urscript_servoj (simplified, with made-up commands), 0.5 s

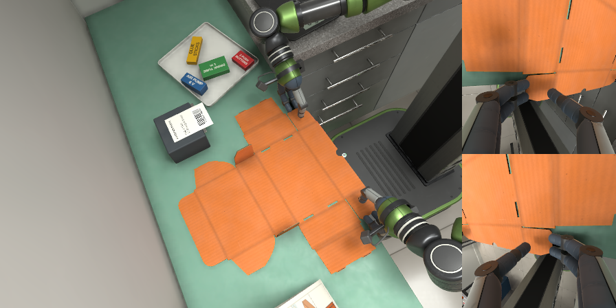R joints 17 -5 88 63 -104 76, 401 -156 830, -2 44 -90, 3 -90 -44, 29, tips 0 -22 145, 12 23 147, -12 24 147. L joints 19 -8 91 64 -102 77, 389 162 830, 1 -44 -90, 3 -90 44, 28, tips 0 22 145, 12 -23 147, -12 -23 147. Torso joints 713. Base. Camera 669 244 1656, -6 -40 -91, -90 42 -13
right: servoj([0.2921, -0.0892, 1.5376, 1.1067, -1.8134, 1.3240])
right: rq_move(197)
right: set_thumb([0.000, -0.022, 0.145])
right: set_index([0.012, 0.023, 0.147])
right: set_middle([-0.012, 0.024, 0.147])
left: servoj([0.3289, -0.1407, 1.5885, 1.1110, -1.7866, 1.3353])
left: rq_move(198)
left: set_thumb([0.000, 0.022, 0.145])
left: set_index([0.012, -0.023, 0.147])
left: set_middle([-0.012, -0.023, 0.147])
set_torso([0.713])
set_base([0.000, 0.000, 0.0000])

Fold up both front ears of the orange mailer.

right: servoj([0.2797, -0.1076, 1.6254, 1.2105, -1.8449, 1.4141])
right: rq_move(224)
right: set_index([0.012, 0.019, 0.146])
right: set_middle([-0.012, 0.018, 0.146])
left: servoj([0.3150, -0.1564, 1.6690, 1.2139, -1.8136, 1.4193])
left: rq_move(224)
left: set_index([0.012, -0.019, 0.146])
left: set_middle([-0.012, -0.019, 0.146])
set_base([0.000, 0.000, -0.0001])
